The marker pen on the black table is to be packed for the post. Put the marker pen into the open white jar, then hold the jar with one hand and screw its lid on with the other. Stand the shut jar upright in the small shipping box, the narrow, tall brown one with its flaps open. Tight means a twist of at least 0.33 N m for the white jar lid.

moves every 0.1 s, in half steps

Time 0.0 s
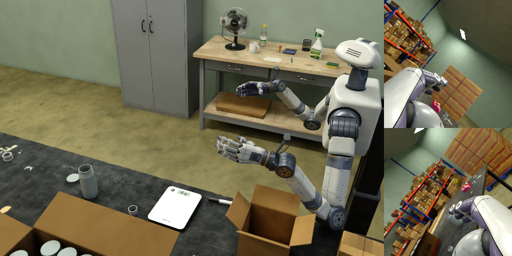C531 R567682640459492409409497541096t515488623i521606624m504606625r487607622l472604602e668745674 L530672518439498579574534558096t515512623i521394624m504394625r487393622l472396602e629747492

hold
R500496500 L500496500
R500482500e500482500 L500482500e500482500
R500466500e500464500 L500466500e502464500
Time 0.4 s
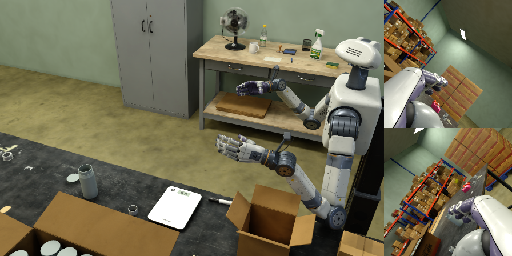C531 R566679640459492409409497541096t515488623i521606624m504606625r487607622l472604602e668744674 L529670518439498579574534558096t515512623i521394624m504394625r487393622l472396602e629746491

R500450500e498452500 L500450500e498452500
R502444500e494450503 L502444500e490452499
R500444500e494452503 L500444500e490452497
R500454500e498454502 L500452500e496454498
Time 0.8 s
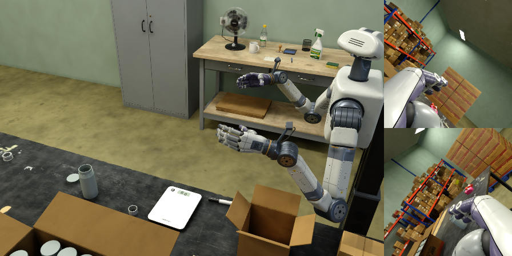C531 R567668640459492409409497541096t515488623i521606624m504606625r487607622l472604602e667734674 L530659518439498579574534558096t515512623i521394624m504394625r487393622l472396602e628736491

R500458500e502458500 L498460500e502456500
R500458500e502458498 L500460500e502458502
R500460500e504458499 L500462500e506458503
R500474500e509464495 L502472500e512462503
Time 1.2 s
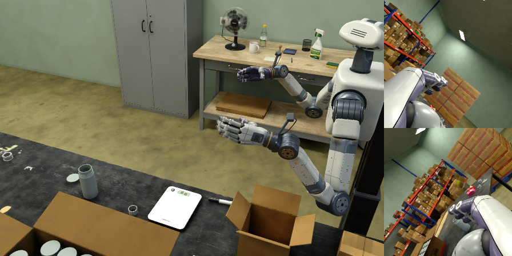C531 R567660640459492409409497541096t515488623i521606624m504606625r487607622l472604602e667725674 L530651518439498579574534558096t515512623i521394624m504394625r487393622l472396602e628727491

R500490500 L500488500
hold
hold
hold
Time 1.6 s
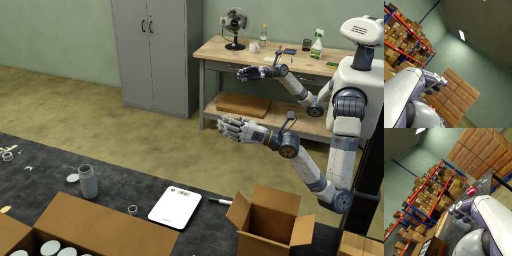C531 R567660640459492409409497541096t515488623i521606624m504606625r487607622l472604602e669723674 L530650518439498579574534558096t515512623i521394624m504394625r487393622l472396602e629725492

hold
hold
Lm500503500
Li498500500m500520498r500513502l500503502
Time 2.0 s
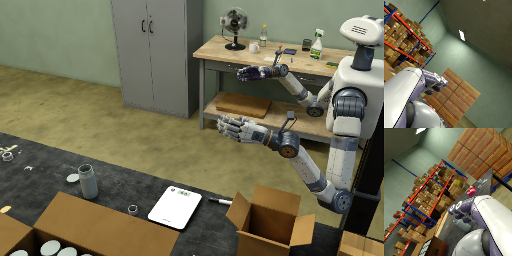C531 R567659640459492409409497541096t515488623i521606624m504606625r487607622l472604602e668723674 L530650518439498579574534558096t515512623i521394624m504396625r487393622l472396602e629725492

Li496500500m500547483r501546492l502524507
Li495500500m502555459r502561468l506556494
Lm502539454r502549450l507561465
Li498500500m502515468r502521458l504538454
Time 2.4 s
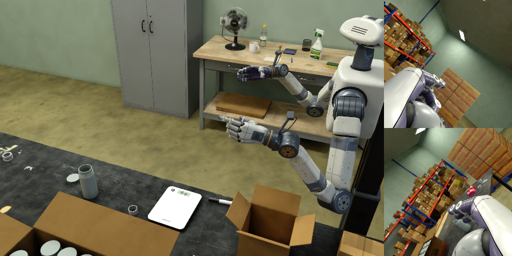C531 R567659640459492409409497541096t515488623i521606624m504606625r487607622l472604602e668723674 L530650518439498579574534558071t515512623i516396624m506455582r490459582l478460584e629725492

Ll501509465
Lm500501496l500499488
Lt500498501i500502501r500500494l501499495
L498506504500500498500t500488501i500511501m500500499
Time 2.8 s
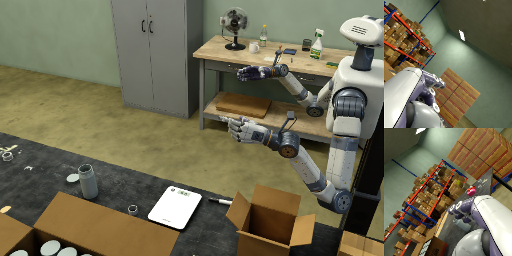C531 R567659640459492409409497541096t515488623i521606624m504606625r487607622l472604602e668723674 L530650518439498579574534558071t515512623i516395624m506457575r490460569l479461562e629725492

L495516509499502494500
L490530519498502486500t500487501i500513501
L484544528497504479500i500513500
L481562538497504471500t500495499i500513500
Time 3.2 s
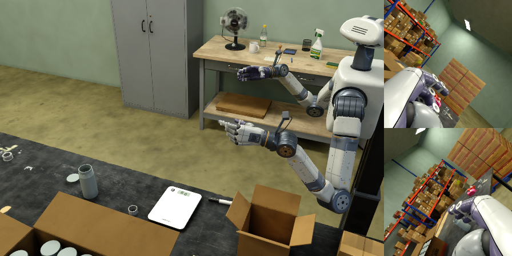C531 R567659639459492409409497541096t515488623i521606624m504606625r487607622l472604602e668723674 L527657522440506580578527556046t515497625i516414626m506456574r490460566l479461560e629725492

L478580546496504465500t500491500i500511500
L480594548495502459500t500490500i500505500
L484600546493498457500t500490500i500505500
L489606541491496457500t500502500i500501500
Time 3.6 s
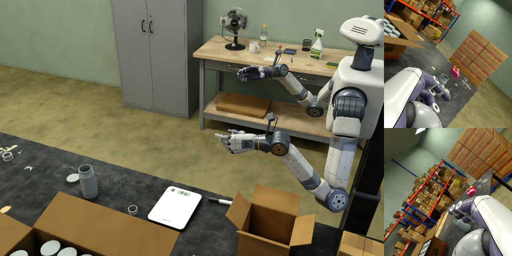C531 R567659640459492409409497541096t515488623i521606624m504606625r487607622l472604602e668723674 L524677532445525580583506556031t515486625i516423625m506456574r490460566l479461560e628727496

L496608536491492457500t500494499i500512498m500500499r500499499l500499499
L503608529491490459500t500498500i500501500m500500501r500499500l500499500
L507608523489486460500t500496499m500500501
L514608514487482462500t500498500m500500501
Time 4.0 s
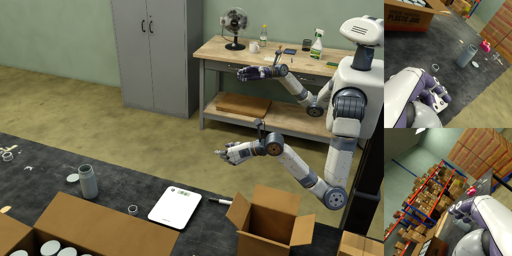C531 R567659639459492409409497541096t515488623i521606624m504606625r487607622l472604602e668723674 L524701537449545573577487563028t515484624i516425625m506457575r490459566l479460560e630730502

L521608507484480464500l500501500e529512528
L529606497484476470500e537510527
L533604490481474471500i499500500e545510530
L541598481479470475500e547504508
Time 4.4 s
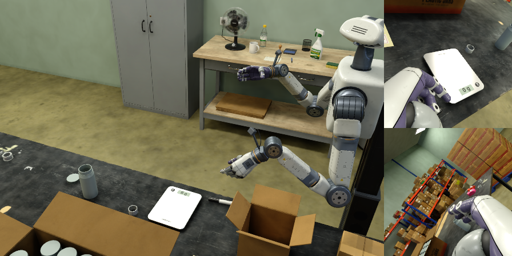C531 R567660640459492409409497541096t515488623i521606624m504606625r487607622l472604602e668723674 L530720536449562560563480575027t515482624i515424625m506457575r490459566l478461560e638732508

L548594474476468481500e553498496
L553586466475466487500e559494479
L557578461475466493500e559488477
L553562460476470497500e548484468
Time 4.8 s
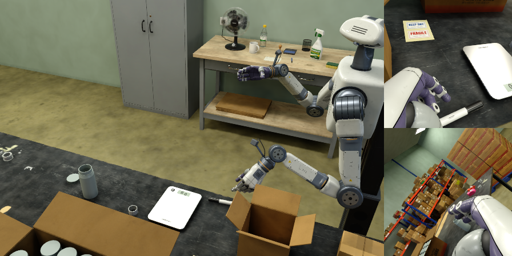C531 R567659640459492409409497541096t515488623i521606624m504606625r487607622l472604602e668723674 L541740528444576533540490591027t515482624i515424625m506457575r490459566l478461560e649731505

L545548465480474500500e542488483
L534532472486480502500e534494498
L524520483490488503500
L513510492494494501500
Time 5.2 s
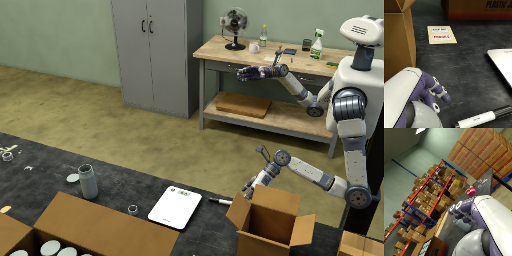C531 R567660640459492409409497541096t515488623i521606624m504606625r487607622l472604602e668723674 L547746522440577519529499596027t515482624i515424625m506457575r490459566l478461560e657729503

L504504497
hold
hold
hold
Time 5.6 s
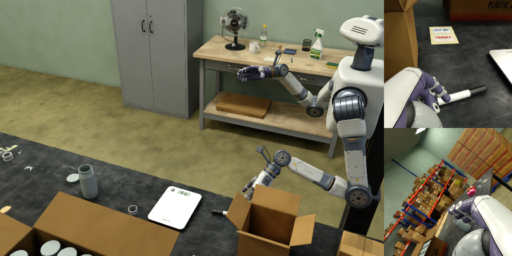C531 R567659639459492409409497541096t515488623i521606624m504606625r487607622l472604602e668723674 L548747522439578517528500596027t515482624i515424625m506457575r490459566l478461560e658729504

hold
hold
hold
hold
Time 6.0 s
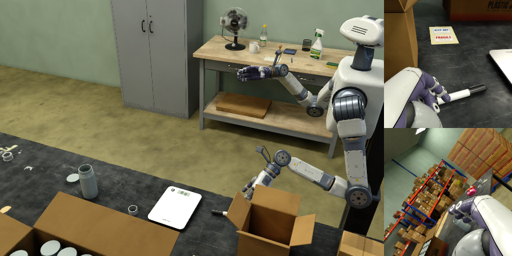C531 R567659640459492409409497541096t515488623i521606624m504606625r487607622l472604602e668723674 L548746522439578517528500596027t515482624i515424625m506457575r490459566l478461560e658729504

L497504492
L495510479500498500500
L489520462500496500500
L484526450500496500500
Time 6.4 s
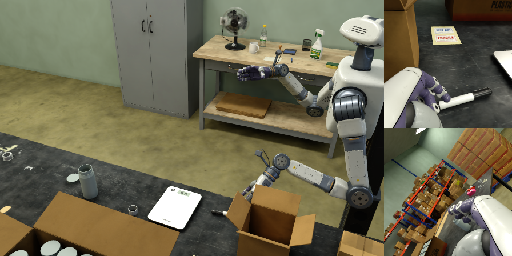C531 R567659640459492409409497541096t515488623i521606624m504606625r487607622l472604602e668723674 L546749516439578516526500596027t515482624i515424625m506457575r490459566l478461560e658728502

L483532443500496500500e499490476
L486538448500494500500e499490478
L489538460
L495534477
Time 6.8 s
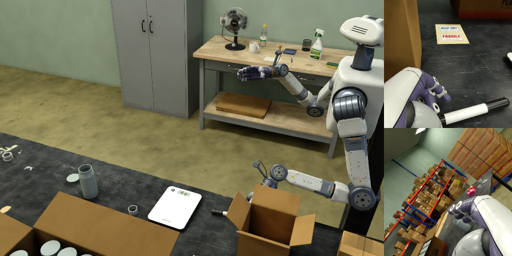C531 R567659639459492409409497541096t515488623i521606624m504606625r487607622l472604602e669723674 L543757507439578515524500597027t515482624i515424625m506457575r490459566l478461560e657727498

L497530490
L500524498
L500516502
L500512500
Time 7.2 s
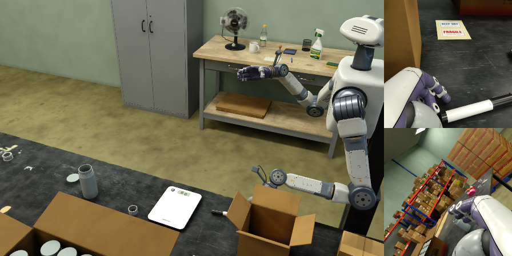C531 R567659640459492409409497541096t515488623i521606624m504606625r487607622l472604602e669723674 L543761506439578515524500597027t515482624i515424625m506457575r490459566l478461560e658727499

hold
hold
hold
Lt499495500i500505500
hold
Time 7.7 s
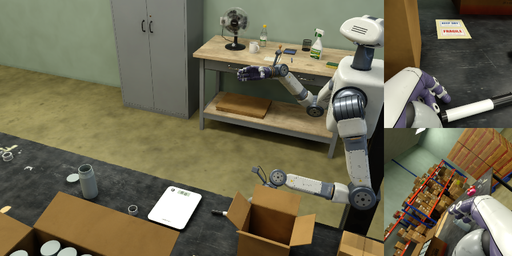C531 R567659640459492409409497541096t515488623i521606624m504606625r487607622l472604602e669723674 L543761506439578515524500597026t516482625i515425625m506457575r490459566l478461560e658727499

Lt499495500i500505500
Lt500495500i500506500
Lt500495500
Lt500495500i500506500
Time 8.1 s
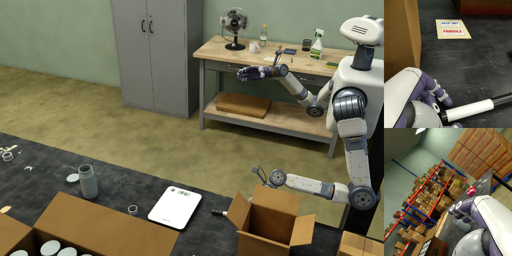C531 R567659640459492409409497541096t515488623i521606624m504606625r487607622l472604602e669723674 L543761506439578515524500597016t516475625i515432626m506457575r490459566l478461560e658727499

Lt499495500i500506500
Lt499495500i500506500
Lt499495500i500506500
Lt500495500i501506500
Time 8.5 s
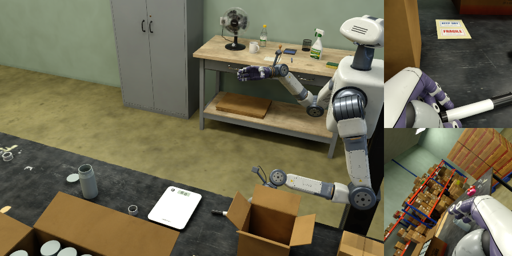C531 R567659640459492409409497541096t515488623i521606624m504606625r487607622l472604602e669723674 L543761506439578515524500597006t515470625i515439626m506457575r490459566l478461560e658727499

Lt500494500i501506500
Lt500496499i501505499m500500499
Lt500490496i501510496m500500497r500500498l501499498
Lt500488496i502512495r500500497
